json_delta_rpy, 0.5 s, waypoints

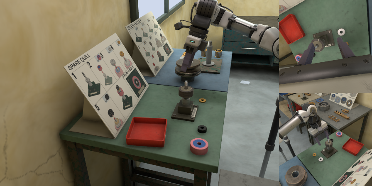R 676 93 179, 30 5 -95, -38 -91 -17, 62. Camera 820 976 545, 4 -88 -47, -100 -2 -6

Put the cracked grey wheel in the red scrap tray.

{"arm": {"position": {"x": 3.9, "y": 36.9, "z": -2.3}, "rotation": {"roll": -7.2, "pitch": 0.2, "yaw": 28.5}, "grip": 0.62}}
